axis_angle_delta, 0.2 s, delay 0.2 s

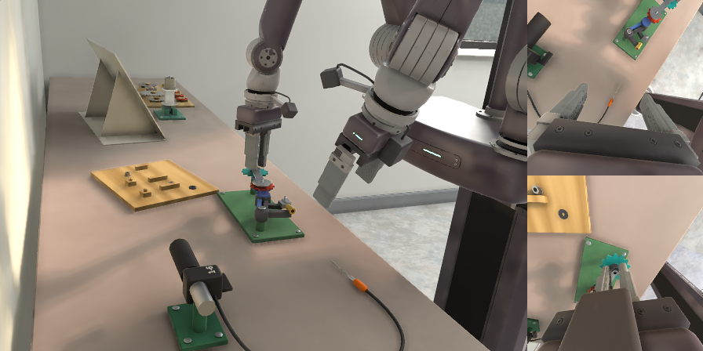R 355 -225 82, 1 0 -100, -87 -50 -1, 18. L 351 132 171, 8 -42 -90, -90 -43 13, 94. Base. Camera 718 709 419, -36 -87 -34, -93 35 7

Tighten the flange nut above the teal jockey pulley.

right position: 0.0 0.0 0.0; rotation: -0.01 0.00 1.00 51.0
left position: 0.0 0.0 0.0
base: 0.0 0.0 0.0
